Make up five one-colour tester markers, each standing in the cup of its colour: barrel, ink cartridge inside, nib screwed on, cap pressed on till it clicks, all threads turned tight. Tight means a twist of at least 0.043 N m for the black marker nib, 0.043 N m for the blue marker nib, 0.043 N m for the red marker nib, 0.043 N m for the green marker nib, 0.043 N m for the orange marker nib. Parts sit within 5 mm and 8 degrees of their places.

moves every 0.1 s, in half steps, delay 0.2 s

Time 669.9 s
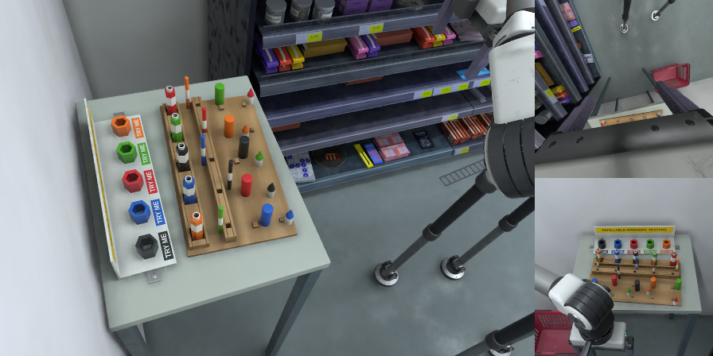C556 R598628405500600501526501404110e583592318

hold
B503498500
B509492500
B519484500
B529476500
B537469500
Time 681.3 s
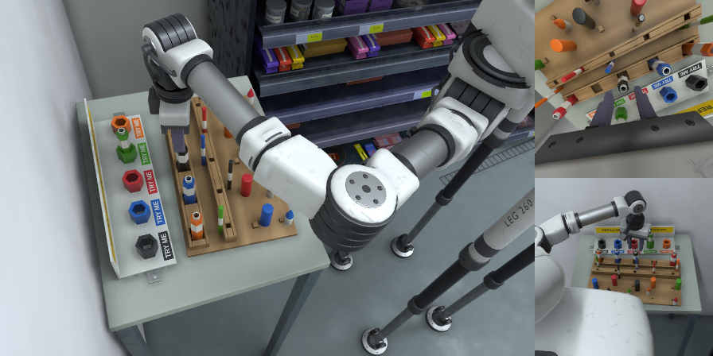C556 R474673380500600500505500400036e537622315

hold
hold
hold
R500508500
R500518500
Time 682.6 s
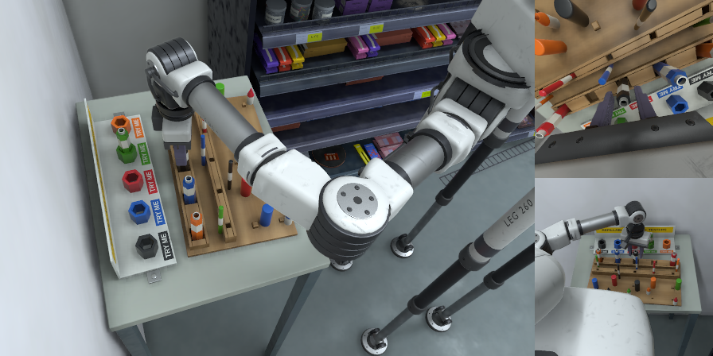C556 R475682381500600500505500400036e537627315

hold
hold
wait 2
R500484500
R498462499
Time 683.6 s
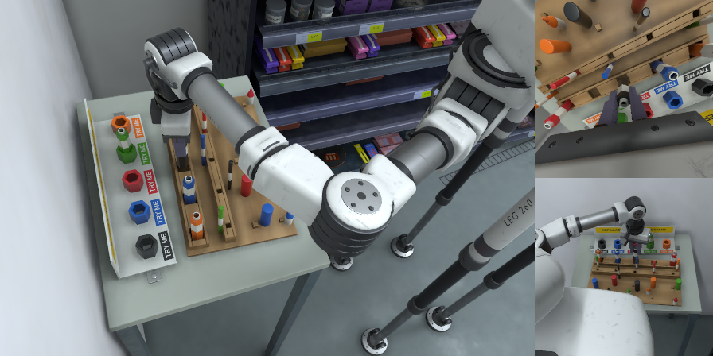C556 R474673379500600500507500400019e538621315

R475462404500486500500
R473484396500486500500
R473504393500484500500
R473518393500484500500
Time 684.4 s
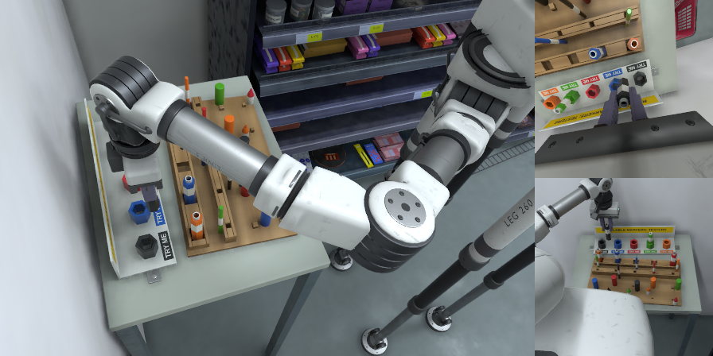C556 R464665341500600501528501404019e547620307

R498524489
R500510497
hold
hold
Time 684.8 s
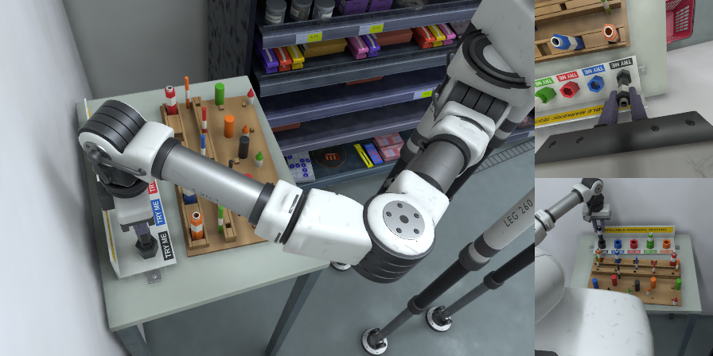C556 R462671334500600500531500405019e548622306

hold
R500508500
R500514500
R500520500
R500522500
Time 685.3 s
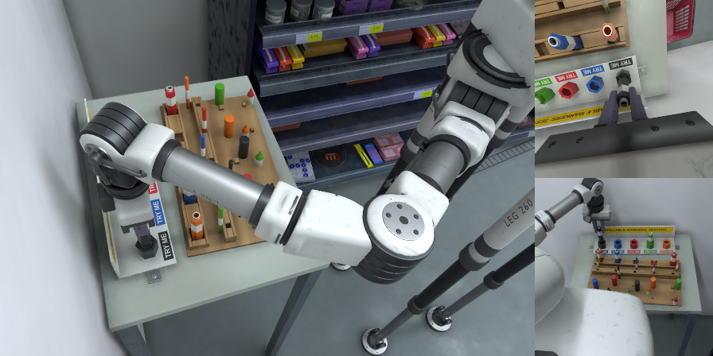C556 R462673334500600500531500405019e548623306

R500530500
R500534500
R500532500
R501524498
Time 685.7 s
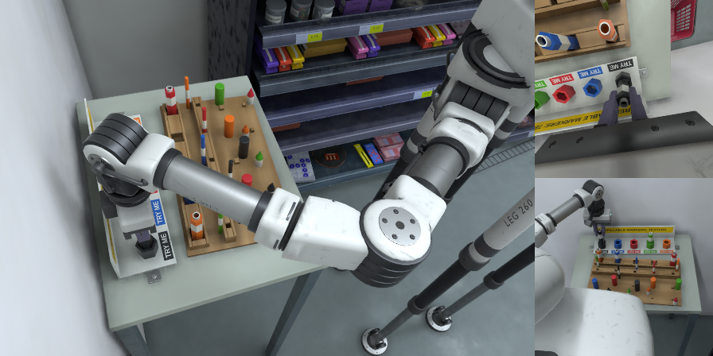C556 R462679334500600500531500405019e548626306

R502512501
R500504500
R500500500
hold
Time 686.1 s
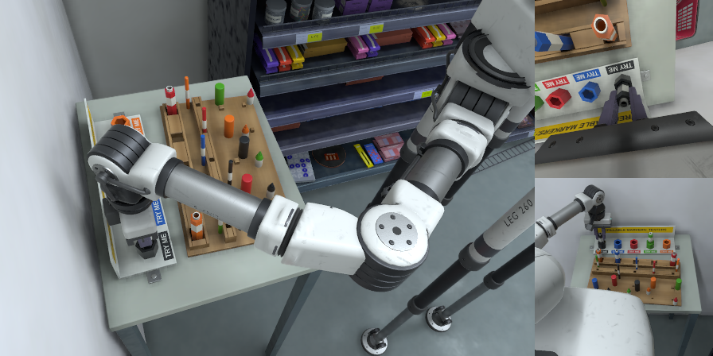C556 R462682334500600500531500405019e548627305

R500500500500500500517
hold
hold
hold
hold
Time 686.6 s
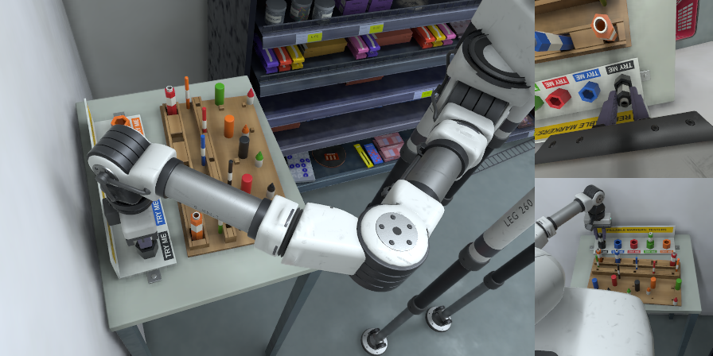C556 R462682334500600500531500405036e548627305

hold
hold
hold
hold
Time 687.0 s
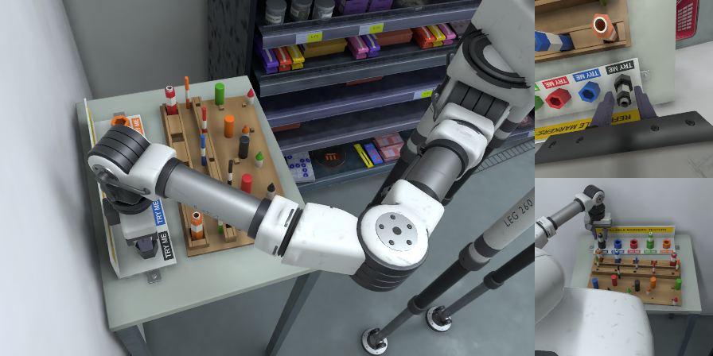C556 R462682334500600500531500405036e548627305

hold
R502488501500498500500
R503472502500496500500
R517450507500490500500
R534436511500486500500
R555436519500484500500e537474479
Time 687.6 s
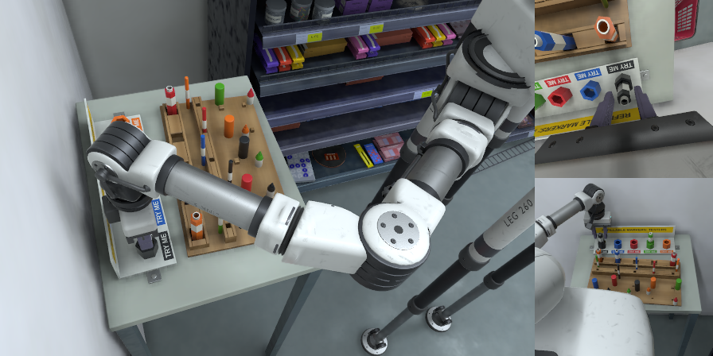C556 R463678334500600500533500406036e549625305

R572452526500482500500
R578482528500482500500
R575508526501484498500
R551528518501488498500
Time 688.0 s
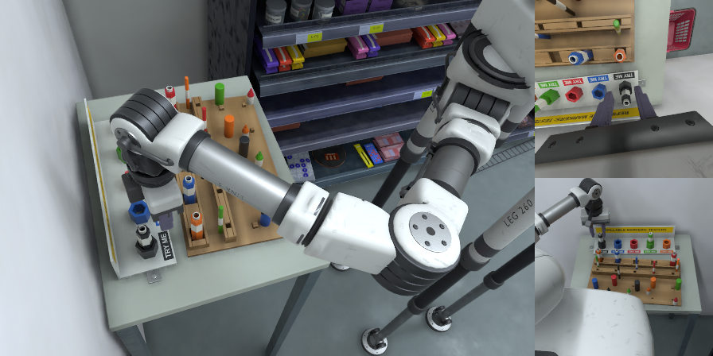C556 R475667339499600499545500410036e558620300

R525536510501492498500
R508528503
R503514500
hold
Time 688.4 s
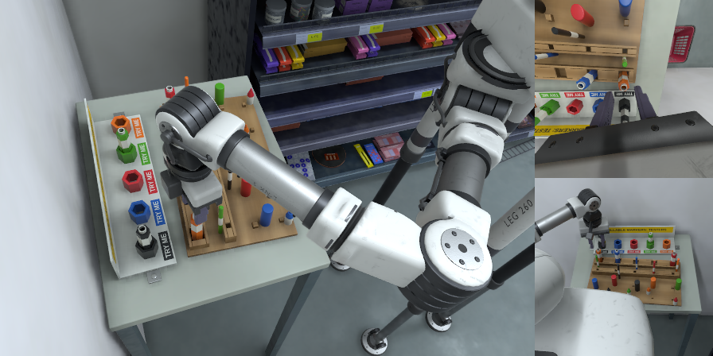C556 R484672342500600500551500414036e563623297

hold
hold
R500508500
R500518500
R500532500
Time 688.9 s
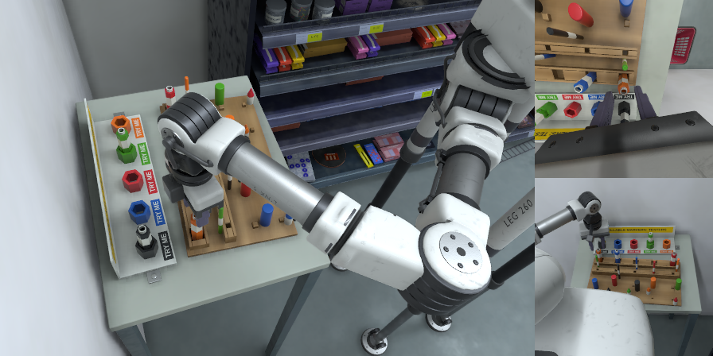C556 R485673342500600500551500414036e563623297

R500540500
R500536500
R500524500500500500473
R500514500
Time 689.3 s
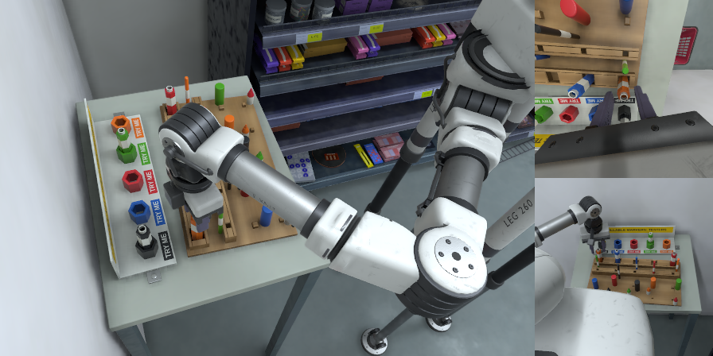C556 R485680342500600500551500414036e563627296

hold
R500502500
hold
hold
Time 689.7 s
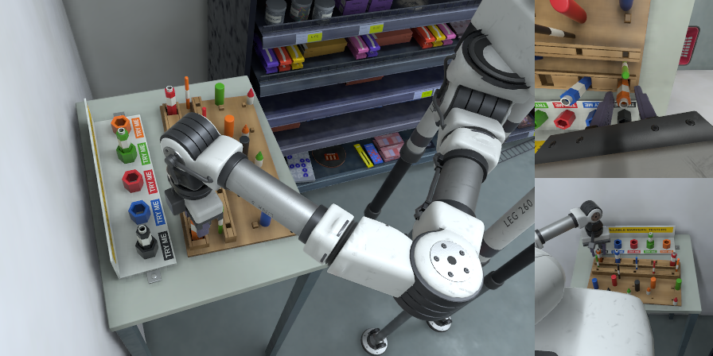C556 R485683342500600500551500414027e563628296

hold
hold
R500484500
R499462502
R494430508500502500500
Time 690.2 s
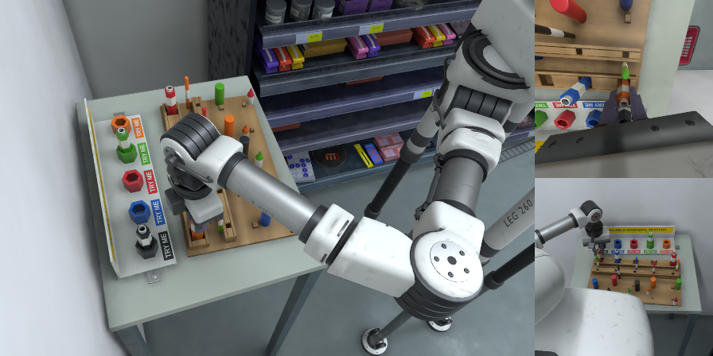C556 R485683342500600500551500414019e563627296

R487410518500504500500
R472408536500506500500
R458418556500508500500
R447436572500508500500
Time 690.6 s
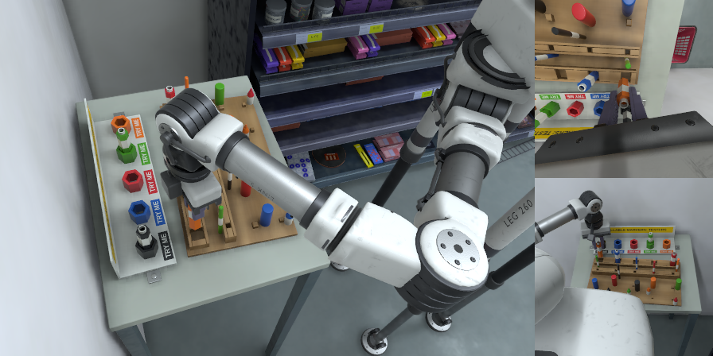C556 R483667344500600500550500413019e559618300

R440450582500508500500
R436466587500508500500
R432478589500508500500
R432490589499506502500
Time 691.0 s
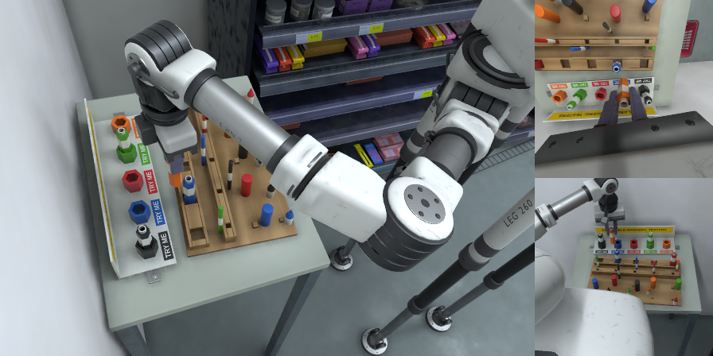C556 R471654360501600500544500410019e543612312

R431496591500506503500
R431506591500508503500
R432514589500508500500
R435526589500508500500
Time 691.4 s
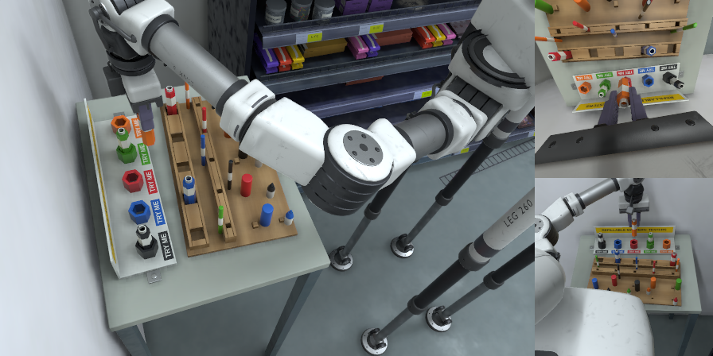C556 R457652379500600500540500408019e528611330

R436538584499508502500
R442554576500508503500
R450566565500506503500
R470566540500504500500
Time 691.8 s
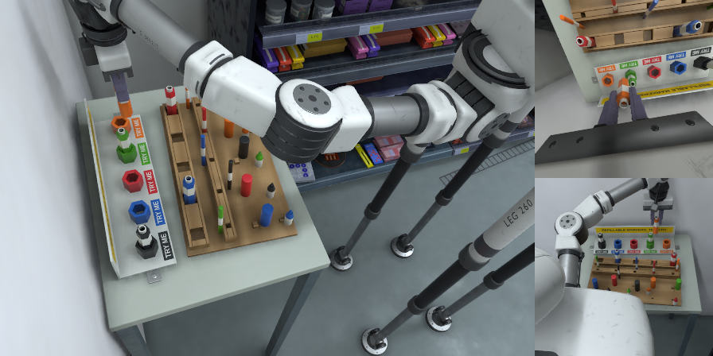C556 R444658398501600500534499406019e517615351

R486556517500504500500
R496534502
R500514500
R501504498
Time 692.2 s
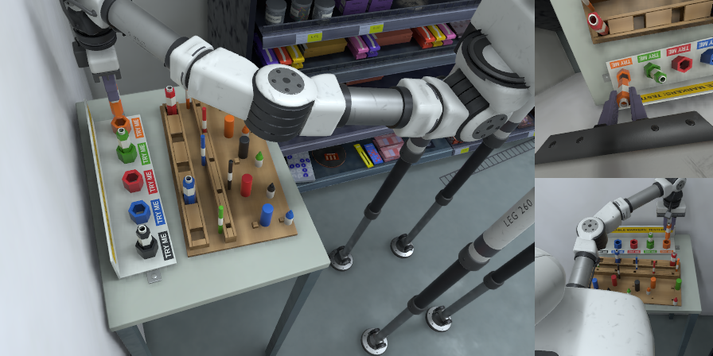C556 R439670405501600500531500405019e515621358

hold
hold
hold
R500500500
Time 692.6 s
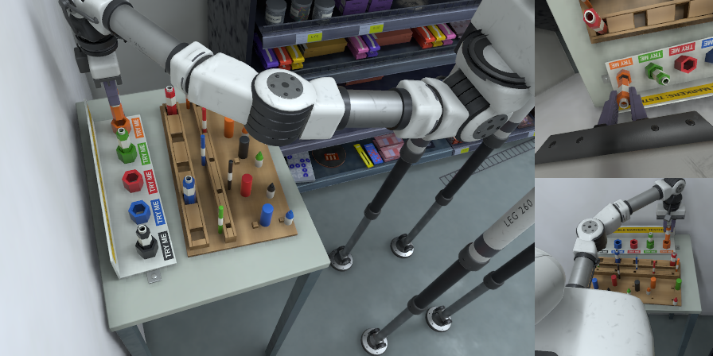C556 R439671405500600500531500405019e515621357

R500502500
R500508500
R502514501
R503518500
R501522498
R498528499
